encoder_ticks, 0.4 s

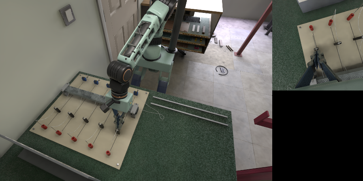R joints -27 36 -37 84 27 51 164, 659 22 56, 29 -1 -96, 1 -100 1, 0. Torso joints 236. Base. Camera 873 201 644, -58 -23 -78, -35 94 -2
1745,2456,1632,2999,2350,2634,3918,0,236,0,0,2048

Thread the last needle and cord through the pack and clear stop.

1745,2456,1632,2998,2349,2634,3918,11,236,0,0,2048
